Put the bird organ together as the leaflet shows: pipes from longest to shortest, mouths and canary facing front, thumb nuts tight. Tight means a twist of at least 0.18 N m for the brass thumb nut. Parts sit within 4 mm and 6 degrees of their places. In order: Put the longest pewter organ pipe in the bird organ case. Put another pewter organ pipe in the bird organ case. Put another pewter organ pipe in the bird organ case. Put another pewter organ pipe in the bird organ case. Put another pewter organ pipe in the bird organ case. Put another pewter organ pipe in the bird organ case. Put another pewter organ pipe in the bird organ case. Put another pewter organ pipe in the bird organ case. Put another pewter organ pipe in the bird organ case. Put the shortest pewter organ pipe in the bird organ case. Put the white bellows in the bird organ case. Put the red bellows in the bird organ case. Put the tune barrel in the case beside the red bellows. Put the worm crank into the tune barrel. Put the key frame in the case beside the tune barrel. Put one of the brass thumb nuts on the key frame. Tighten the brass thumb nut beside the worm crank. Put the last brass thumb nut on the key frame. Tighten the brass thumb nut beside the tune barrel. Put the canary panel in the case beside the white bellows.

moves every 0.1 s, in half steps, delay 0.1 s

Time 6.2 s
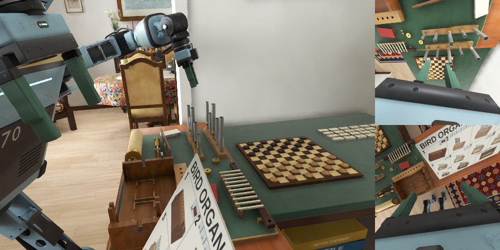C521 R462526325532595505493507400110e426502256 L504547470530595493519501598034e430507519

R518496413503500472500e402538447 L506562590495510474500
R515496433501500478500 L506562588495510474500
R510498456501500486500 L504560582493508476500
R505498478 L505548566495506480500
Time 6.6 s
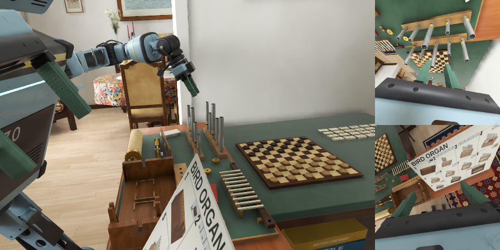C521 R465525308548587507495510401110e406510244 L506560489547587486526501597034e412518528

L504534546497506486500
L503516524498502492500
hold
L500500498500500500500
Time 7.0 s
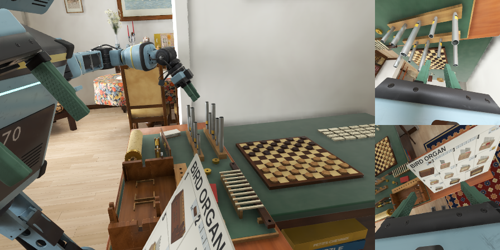C521 R465525306549587507495511401110e402512243 L507566498554582483529501596034e403522531

hold
L500500498
L503498486500494500500
L510496468500488500500
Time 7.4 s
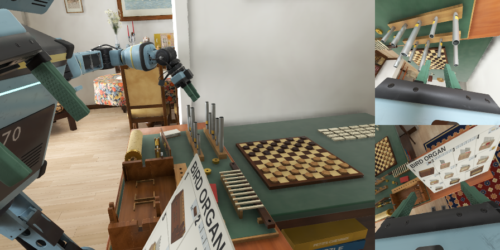C521 R465525306549587507495511401110e402511243 L507566497554582483528501596034e403522531

L517496443500480500500
L522496419500474500500
L520502409500470500500e573482480
L516508409500468500500e579478472
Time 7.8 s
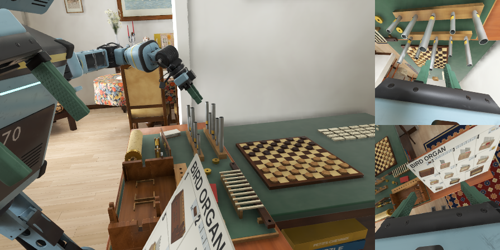C521 R465525306549587507495511401110e403511243 L510565483556582492513501599034e411520529

L512520412500468500500e582486466
L510536420500470500500e584492458
L507538442498478500500
L504528466498486500500
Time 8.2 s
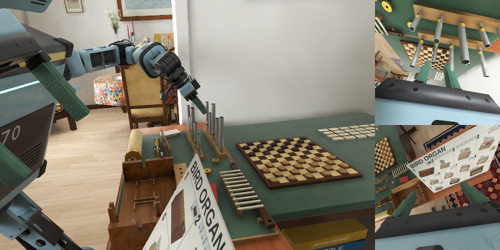C521 R465525306549587507495511401110e402511243 L513571465556582506490500600034e429517521

L501516486
hold
R500500500
hold
L500498502500498500500
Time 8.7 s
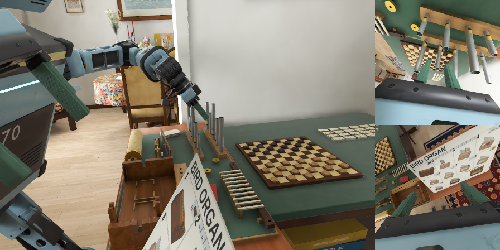C521 R465525306549587507495511401110e402511243 L513574462556583507486501599034e434518518

L500490504500490502500
L502480506498478506500
L505478514498460510500
L507482520495444514500
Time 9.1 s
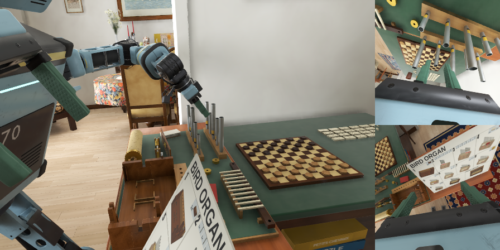C521 R465525306549587507495511401110e402511243 L513571463552584513474501596034e436517517

L507486520493436516500e542480466
L505486520491436516500
L505486520491436514500
L505486518489434512500
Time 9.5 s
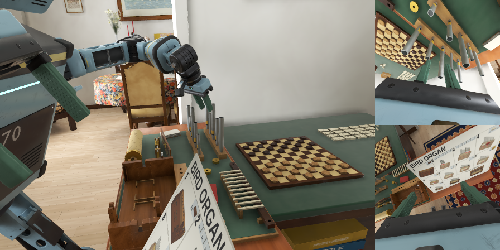C521 R466525306549587507495511401110e402511243 L515568467535590527437500578034e444513510

L505488514488434509500
L507488514486436507500
L509488514486436505500
L511488513486434503500
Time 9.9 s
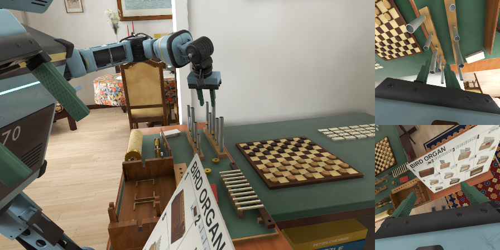C521 R466525306549587507495511401110e402511243 L516565471510595530405500532034e450512504

L511490513484436501500e513492485
L509492512484436499500
L509490512484436497500
L511490515484436497500
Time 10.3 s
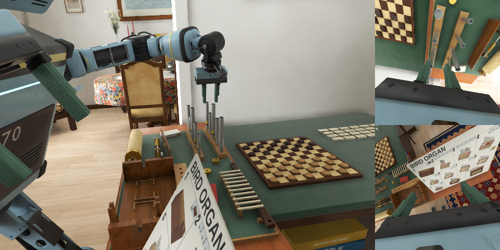C521 R465525306549587507495511401110e402511243 L518563474496598520401500483034e452512501

L511492517486436493500
L511494517486436491500
L511498519487436489500
L511504517488438489500
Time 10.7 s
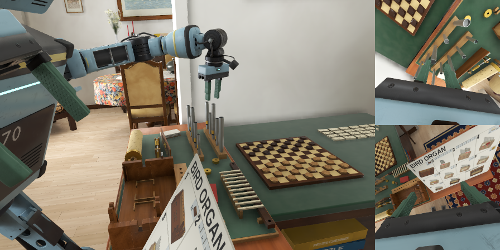C521 R466525306549587507495511401110e402511243 L521561477495600506421500438034e452513502

L509514514492454492500
L506520508496472494500
L504516502498486496500
hold
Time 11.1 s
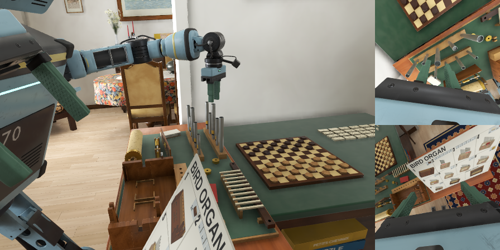C521 R466525306549587507495511401110e402511243 L523564480499600500444500417034e450515505

hold
hold
L496512500
L494528500
L496540500
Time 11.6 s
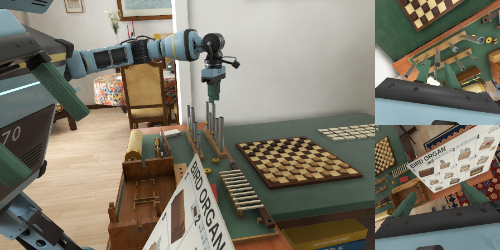C521 R465525306549587507495511401110e402511243 L523565480500600500444500417034e449515505

L498546500
L500542500
L500534500
L500518500
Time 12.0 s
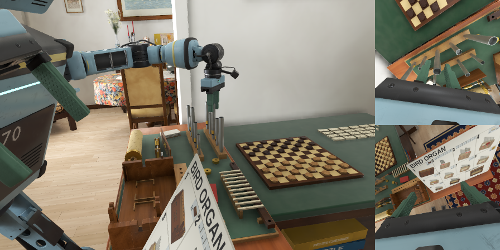C521 R466525306549587507495511401110e402511243 L522574480500600500444500417034e449519506

hold
L500500500
L500500500500502500466
hold
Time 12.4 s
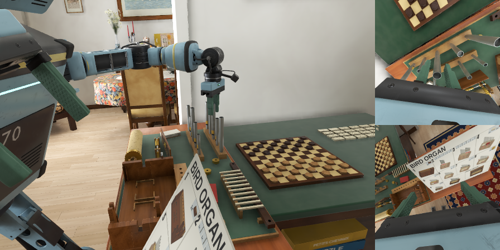C521 R465525306549587507495511401110e402511243 L522577480500600500444500417034e449520506

hold
hold
L500496500
L500484500
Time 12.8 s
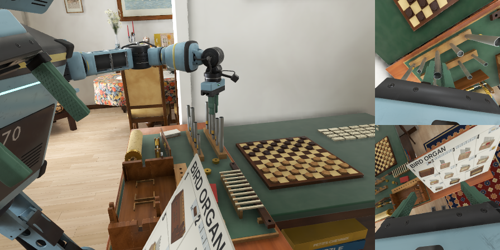C521 R465525306549587507495511401110e402511243 L522577480500600500443500418016e449520506

L500468500e502480498
L500454500
L498444494
L487434473500508500500
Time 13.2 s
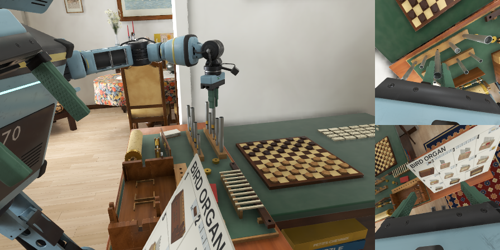C521 R465525306549587507495511401110e402511243 L522569480500600500443500418016e449517506

L476426451500518500500
L465432432500526500500
L462442420500530502500
L464454412500532502500
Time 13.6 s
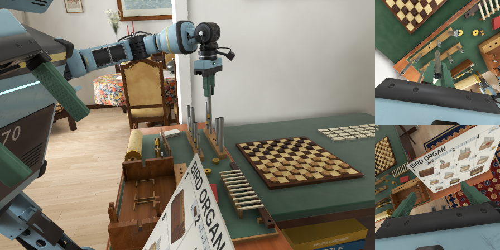C521 R465525306549587507495511401110e402511243 L517556470500600500434500425016e449512505

L469466404500534500500e519478475
L477482397500534500500e526482465
L481494393498532502500e532490458
L485502393498530502500e536494450
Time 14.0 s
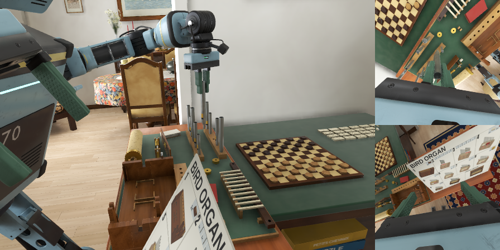C521 R465525306549587507495511401110e402511243 L510548447500600500416500446016e453507500

L483508395500530500500
L473516397500532500500
L463522402500532500500
L452528410498532500500
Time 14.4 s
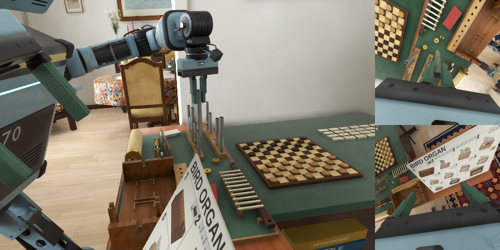C521 R466525306549587507495511401110e402511243 L504551424499600500405499468016e460507488

L446534423498530500500
L448540457500520500500
L456542492e495514516
L467538510498502502500e491512524
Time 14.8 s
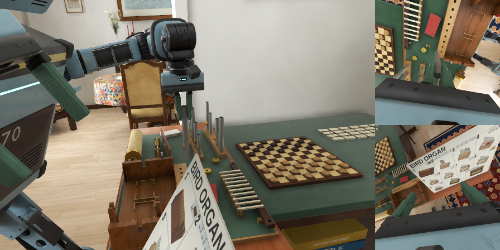C521 R465525306549587507495511401110e402511243 L494557411500600501401500485016e464510482

L477528515
L488516509
hold
hold
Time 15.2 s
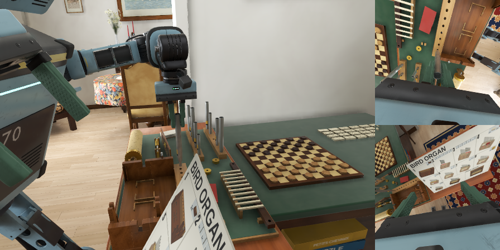C521 R465525307549587507495511401110e402512243 L489564413499600499401499486016e462512486

hold
L500500500
L500504500
L500508500
L500512500
L500512500
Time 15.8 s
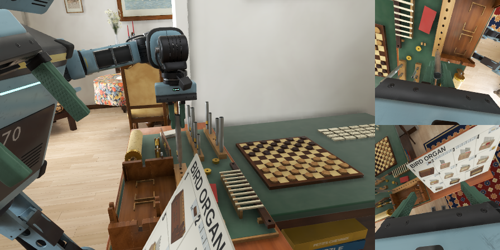C521 R465525306549587507495511401110e402511243 L489565413499600500401499486016e462512486

L500510500
L500510500
L500512500
L500512500
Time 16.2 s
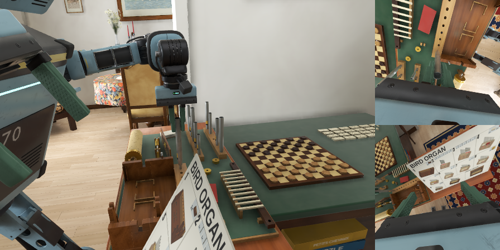C521 R465525306549587507495511401110e402511243 L489567413499600500401499486016e463514486

L500512500
L500510500
L500510500
L500508500
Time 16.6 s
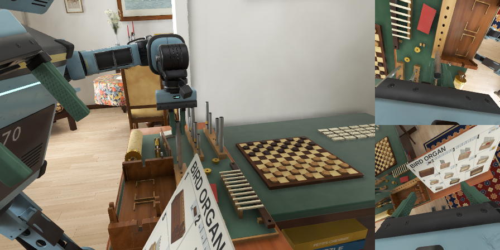C521 R465525306549587507495511401110e402511243 L489570413499600500401499486016e463515486

hold
hold
L500502500500500500513
hold
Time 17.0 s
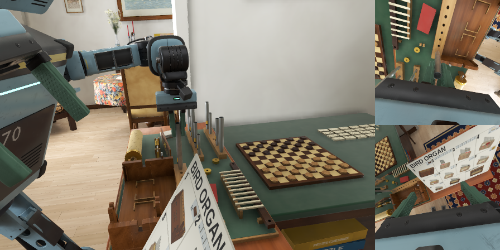C521 R465525306549587507495511401110e402511243 L489571413499600500401499486016e463515486

hold
hold
L500494500
L500476500
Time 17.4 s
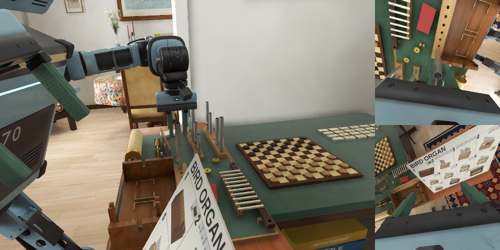C521 R466525306549587507495511401110e402512243 L489571413499600500401499486029e463516486

L500456500
L500438504
L503434516500502500505
L507454554500504500500
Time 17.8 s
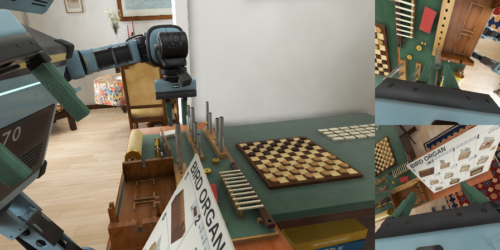C521 R465525306549587507495511401110e402512243 L489560414499600500401499486029e462512486

L512482591500506500500e459496566
L515504607500506500500e452508572
L519514609500506500500e451516568
L521520607502508500500e453516558
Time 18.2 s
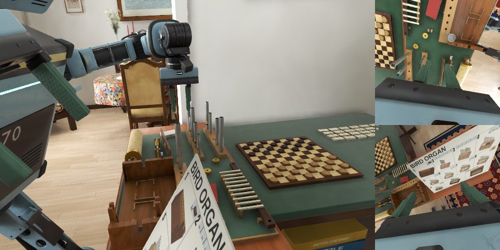C521 R465525307549587507495511401110e402511243 L492557433499600499400499490034e455510498

L521518605502508500500
L521520605500508500500
L519520605500508500500
L519522605502508500500
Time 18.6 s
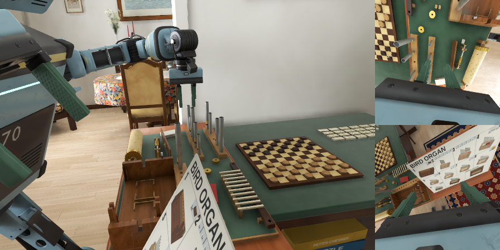C521 R465525306549587507495511401110e402511243 L497561456499600499400499497034e444514510

L519524599502506500500
L514520575500504500500
L508514548500504500500
L505506524
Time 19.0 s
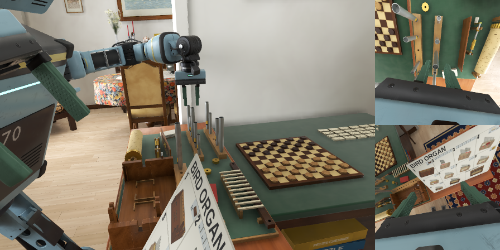C521 R465525306549587507495511401110e402511243 L500566475499600499400499501034e436518517

hold
hold
hold
hold
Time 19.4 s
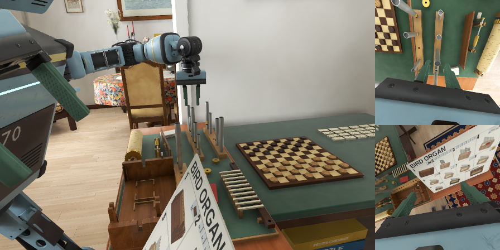C521 R465525306549587507495511401110e402511243 L501566477499600499400499502034e435518518

L500514500
L498528500e498504502
L498542500e498506502
L498544500e498512502
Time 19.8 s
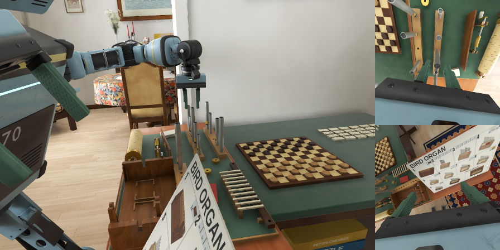C521 R465525306549587507495511401110e402512243 L501570477499600499400499502034e435519518

L498542500e500510500
L500532500
L500518500
hold
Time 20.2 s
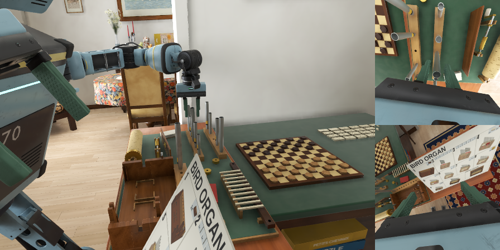C521 R466525306549587507495511401110e402511243 L501578477499600499400499502034e435521518

L500500500
L500500500500500500466
hold
hold
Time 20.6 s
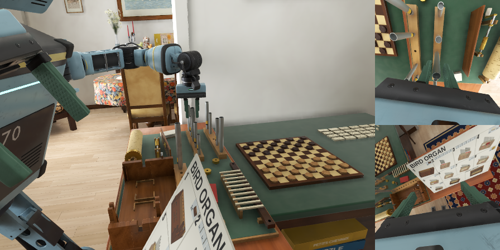C521 R465525306549587507495511401110e402511243 L501579477499600499400499502021e435521518

hold
L500498500
L500484500
L500468500
L500456500
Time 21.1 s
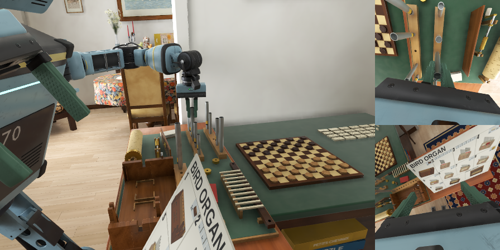C521 R466525306549587507495511401110e402511243 L501578477499600499400499502015e435521518

R500500500 L496450496
L487442475500498500500
L476438451500496500500
L471446429500496500500
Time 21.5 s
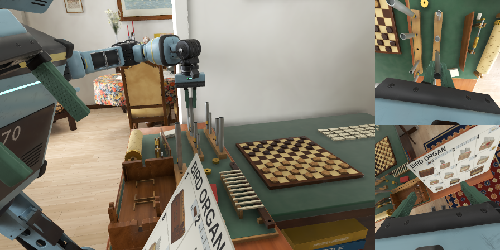C521 R466525307549587507495511401110e402511243 L499567475499600499400499501015e435518518

L472460413500494502500
L487474403500494502500e544476464
L501484398500494500500
L511490396500494500500
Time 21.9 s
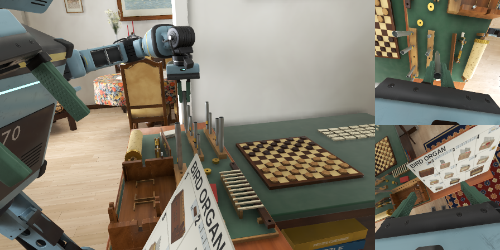C521 R465525306549587507495511401110e402511243 L494557457499600500400499497015e441513512

L517494397500494500500
L519496397498494500500
L517496397498494500500
L511500396500494500500e548486424
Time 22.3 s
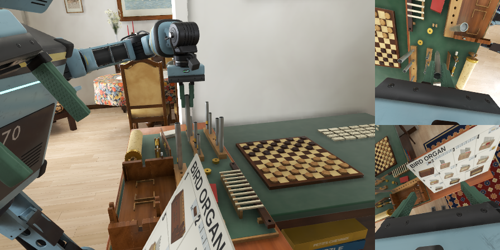C521 R466525306549587507495511401110e402511243 L497556434499600500400499492015e455511498

L503504396500494500500
L491512397500494500500
L482520409500494498500
L472532451
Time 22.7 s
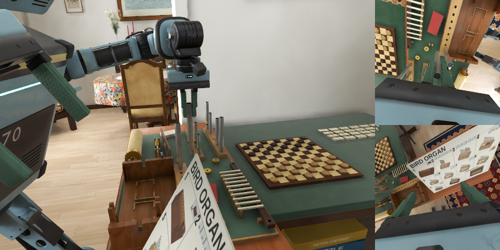C521 R466525306549587507495511401110e403512243 L497557411498600500401498487015e464509481

L468538490498498500500
L471536513
L479528515
L490514508
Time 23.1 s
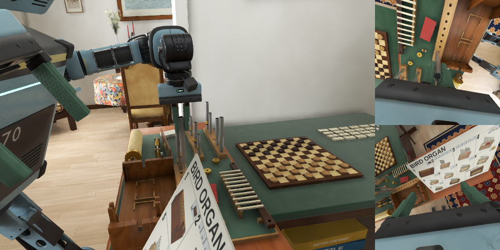C521 R466525307549587507495511401110e403512243 L491564406499600500401499485015e466513479

hold
hold
hold
hold
L500504500
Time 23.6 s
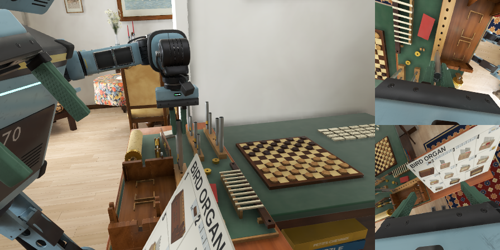C521 R466525306549587507495511401110e403512243 L490566407499600500401499485015e465513480

L500508502
L500512502
L500512502
L500512500
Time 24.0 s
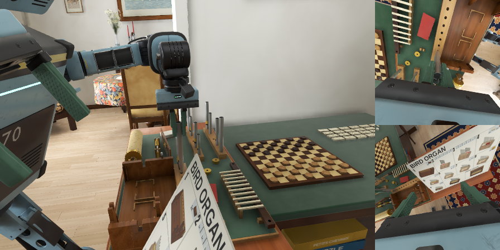C521 R466525306549587507495511401110e403512243 L490568407499600500401499485015e465514481

L500510500
L500510500
L500510500
L500512500
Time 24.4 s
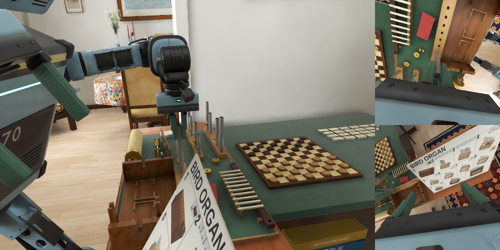C521 R466525306549587507495511401110e403512243 L490571407499600500401499485015e465516481

L500512500
L500510500
hold
L500502500
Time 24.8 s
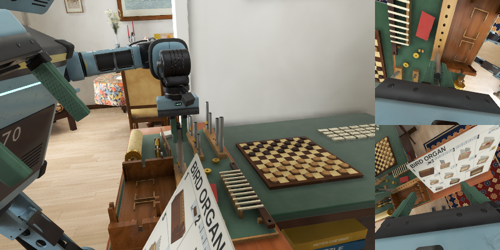C521 R465525306549587507495511401110e403512243 L490573407499600500401499485015e465517481

hold
hold
L500502500500500500513
hold
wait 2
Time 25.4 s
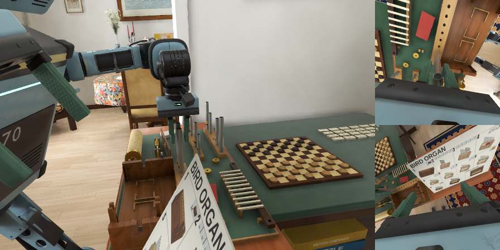C521 R466525306549587507495511401110e403512243 L490573407499600500401499485028e465517481

L498496500
L500480500e498482500
L500462500
L500444500
L506438508500502500506
